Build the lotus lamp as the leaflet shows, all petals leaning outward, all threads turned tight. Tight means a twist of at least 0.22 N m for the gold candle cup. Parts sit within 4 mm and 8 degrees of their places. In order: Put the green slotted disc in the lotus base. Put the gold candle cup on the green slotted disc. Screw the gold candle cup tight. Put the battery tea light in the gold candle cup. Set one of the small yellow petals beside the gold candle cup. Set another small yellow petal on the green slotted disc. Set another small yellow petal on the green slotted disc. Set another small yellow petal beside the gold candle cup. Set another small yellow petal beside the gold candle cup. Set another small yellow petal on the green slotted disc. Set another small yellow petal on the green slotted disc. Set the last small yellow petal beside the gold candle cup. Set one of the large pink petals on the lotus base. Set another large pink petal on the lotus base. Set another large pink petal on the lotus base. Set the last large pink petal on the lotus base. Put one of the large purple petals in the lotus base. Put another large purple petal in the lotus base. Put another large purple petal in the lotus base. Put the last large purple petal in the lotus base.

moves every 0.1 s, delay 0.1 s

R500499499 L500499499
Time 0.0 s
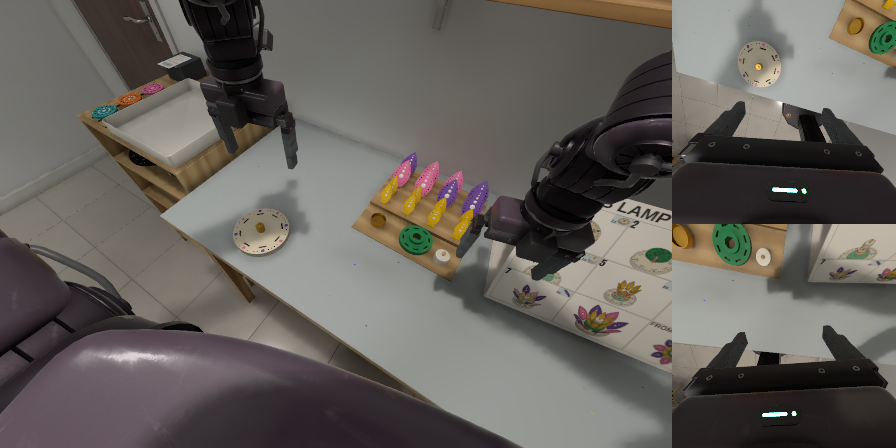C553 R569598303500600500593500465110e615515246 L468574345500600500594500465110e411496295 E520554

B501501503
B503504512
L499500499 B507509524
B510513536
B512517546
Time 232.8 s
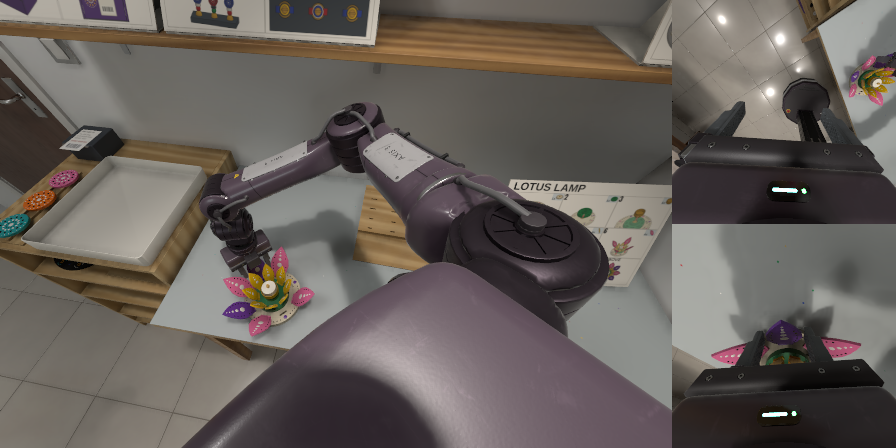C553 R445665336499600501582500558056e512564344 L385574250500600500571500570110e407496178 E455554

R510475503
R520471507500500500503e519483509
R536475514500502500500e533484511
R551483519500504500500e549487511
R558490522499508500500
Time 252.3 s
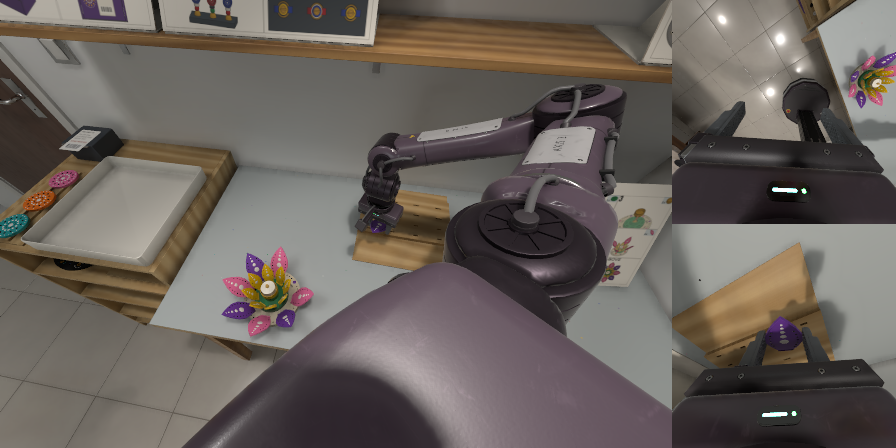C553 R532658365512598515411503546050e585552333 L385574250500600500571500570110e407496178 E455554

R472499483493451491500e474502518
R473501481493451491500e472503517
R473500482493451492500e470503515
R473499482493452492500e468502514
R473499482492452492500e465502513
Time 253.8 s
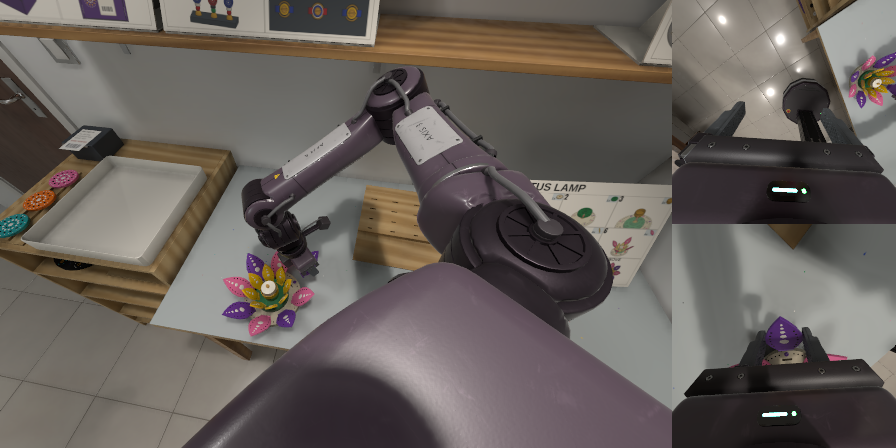C553 R482660335519597514556500417050e526554349 L385574250500600500571500570110e407496178 E455554

R488506492
hold
R500501499
hold
hold
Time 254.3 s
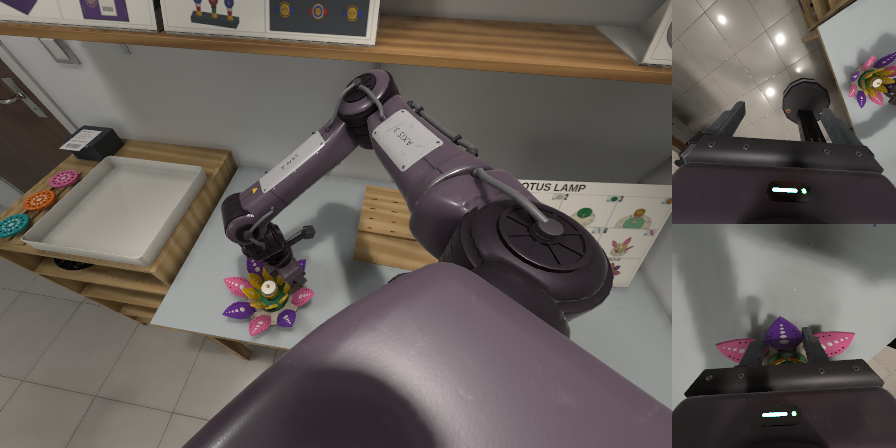C553 R475663331519597514557500418050e516554347 L385574250500600500571500570110e407496178 E455554

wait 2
R502499500
R503499501
hold
R501500500
hold
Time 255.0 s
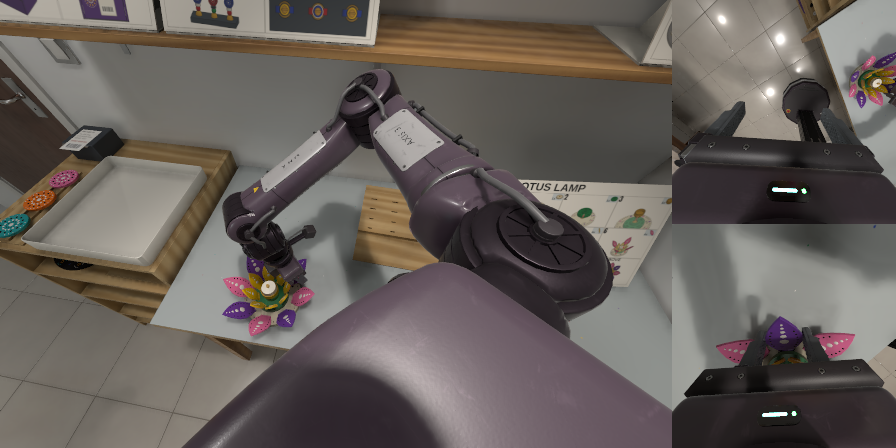C553 R475663331519597514557500418050e517554347 L385574250500600500571500570110e407496178 E455554

hold
R501502499500499500500
R501504499
R501505500
R501505500
R501503499
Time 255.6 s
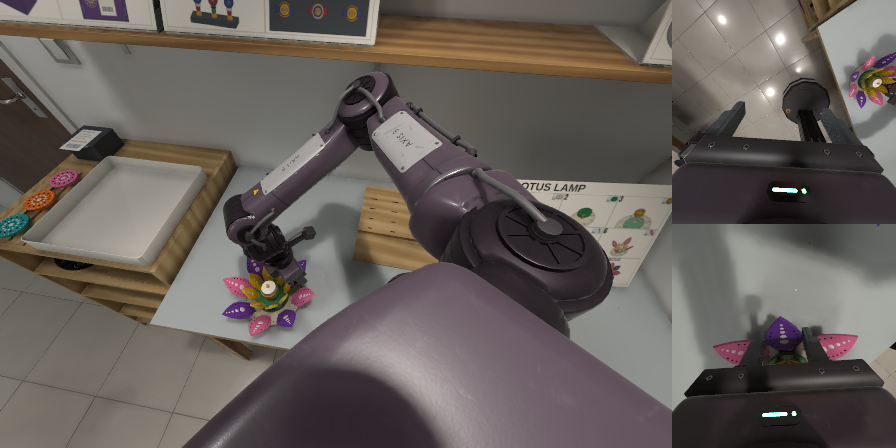C553 R475664331519597514558500419050e516555347 L385574250500600500571500570110e407496178 E455554

hold
hold
R501504500498500502500
R502507500497500504510
R501505500498500503506
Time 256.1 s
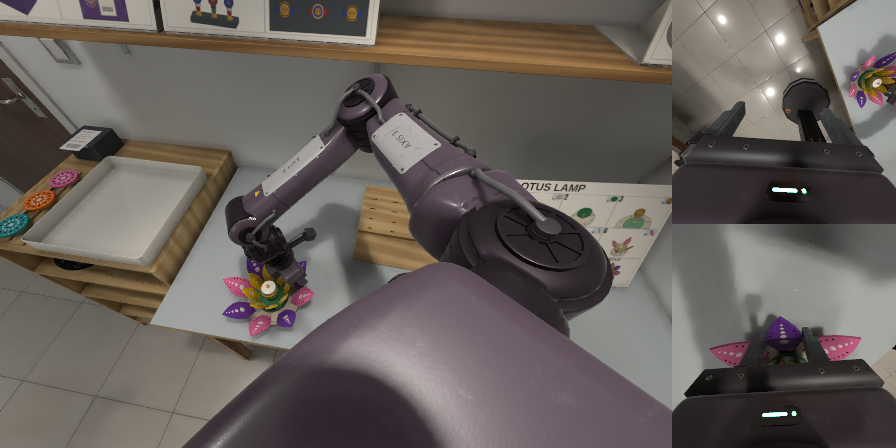C553 R475666331518597513558500419050e517555347 L385574250500600500571500570110e407496178 E455554

R501501500
hold
R501499500
R500494499
R499489498
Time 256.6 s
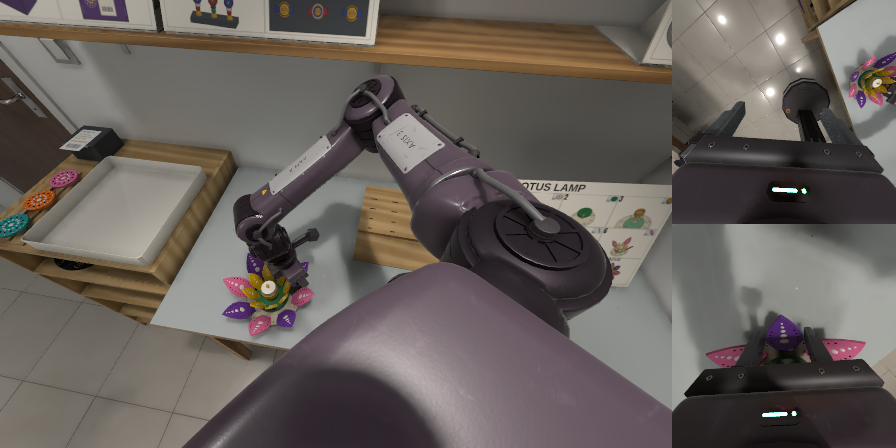C553 R476667331516598511558500419056e519556348 L385574250500600500571500570110e407496178 E455554

R498485498
R499481497
R501475497
R504469496500500500524e504481502
R507462496501500499500e502471500
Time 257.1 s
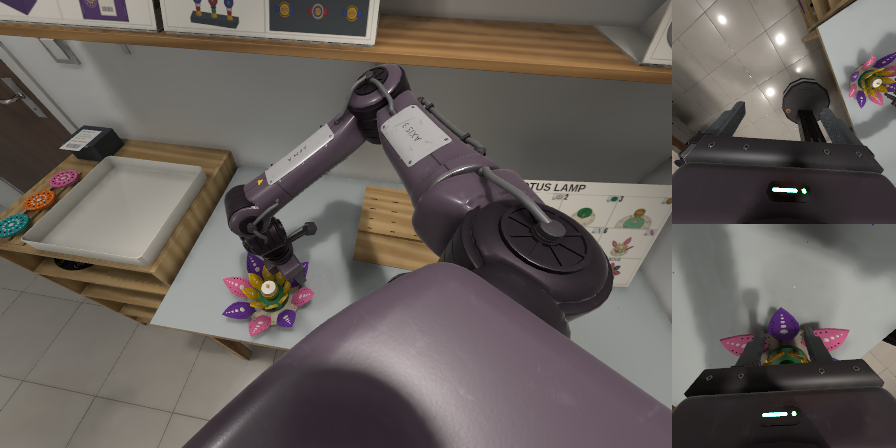C553 R475658330516598511558500419056e521551348 L385574250500600500571500570110e407496178 E455554

R509457495501500498500e501463498
R510457494501500498500e500460495
R509461494502500498500e498459492
R508468495501500498500e498466491
R507475496e503473493
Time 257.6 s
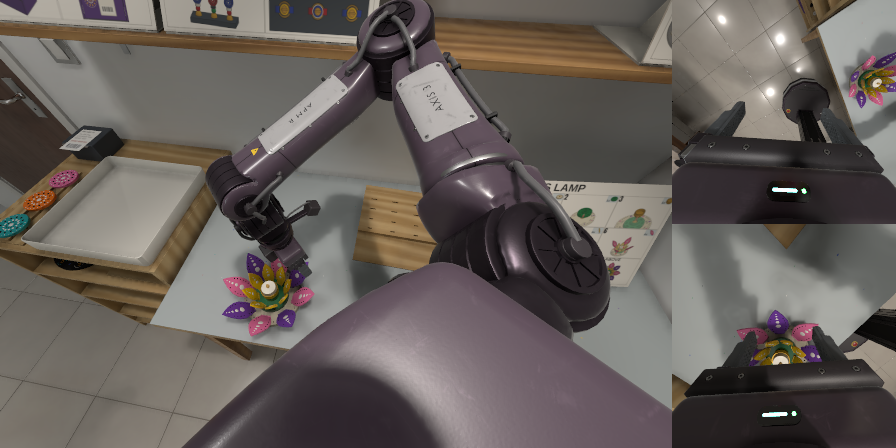C553 R479636327518597514558501419080e522531347 L385574250500600500571500570110e407496178 E455554

R506483497e501484494
R505490498
R503496499
hold
hold
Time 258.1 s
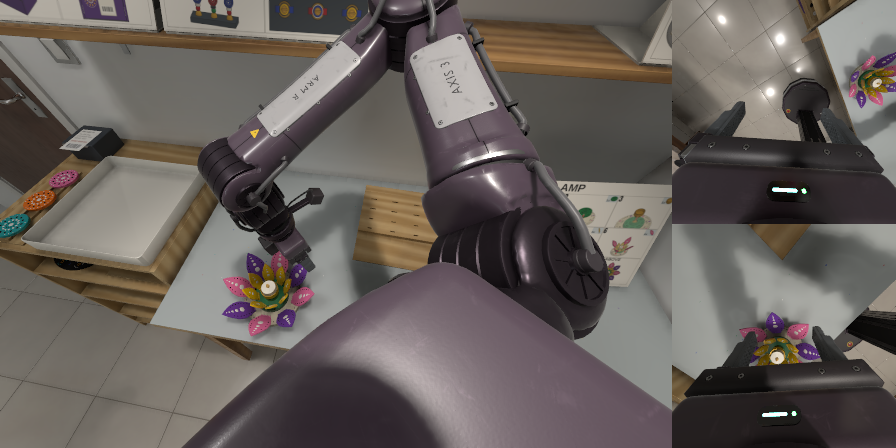C553 R481628326519597513558500419080e524523345 L385574250500600500571500570110e407496178 E455554

R501499499
hold
hold
hold
hold
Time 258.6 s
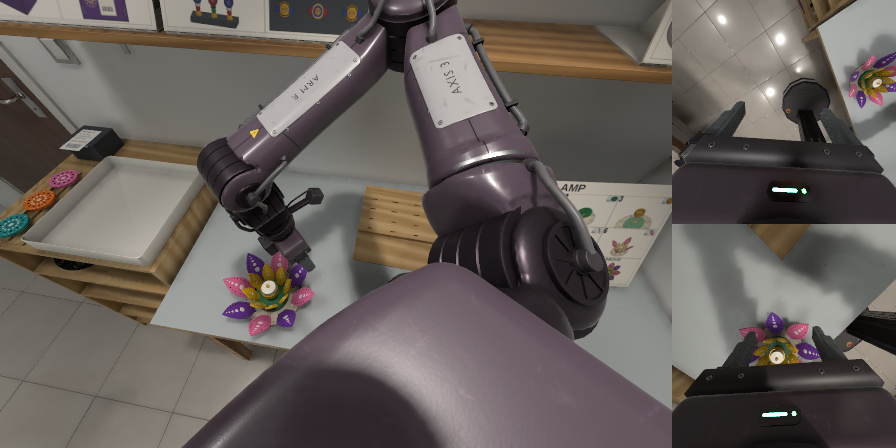C553 R481628326519597513558500419080e524523345 L385574250500600500571500570110e407496178 E455554

hold
hold
hold
hold
hold
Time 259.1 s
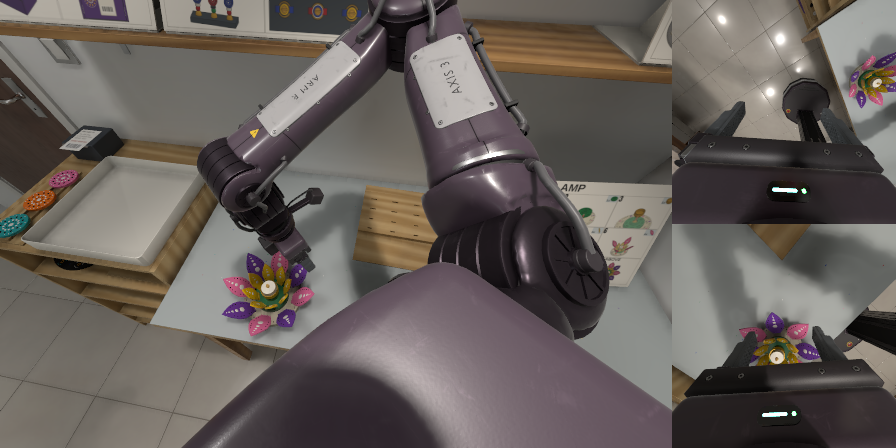C553 R481628326519597513558500419080e524523345 L385574250500600500571500570110e407496178 E455554

done
